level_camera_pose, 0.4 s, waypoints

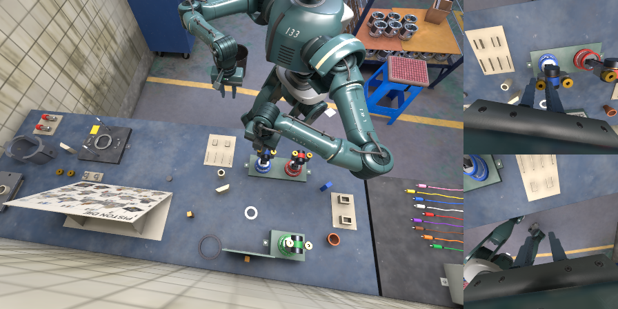R -37 656 561, 0 100 -1, -99 0 14, 32. L 78 696 337, 0 100 0, 88 0 -47, 20. Base. Camera 1697, -3 91 41, 100 4 0
R491664390500600499401500514032 L519674334500600500588500453020 B500500500

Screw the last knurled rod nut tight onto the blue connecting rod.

L520674334500600500515500401014
